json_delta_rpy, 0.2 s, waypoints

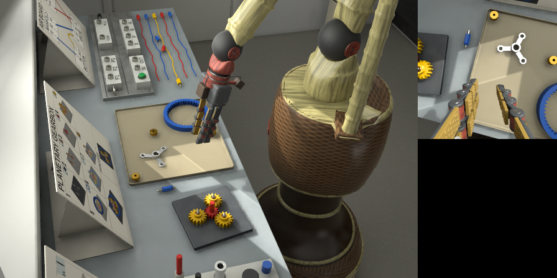R 407 284 121, 21 18 -96, 64 -77 -1, 32. Base. Camera 265 1357 1085, 8 -73 -67, -99 -14 4

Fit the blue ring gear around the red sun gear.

{"arm": {"position": {"x": 20.9, "y": -50.8, "z": -0.6}, "rotation": {"roll": -0.7, "pitch": -0.3, "yaw": -7.5}}, "base": {"forward": 0.4, "left": 1.0, "turn_left": 0.0}}
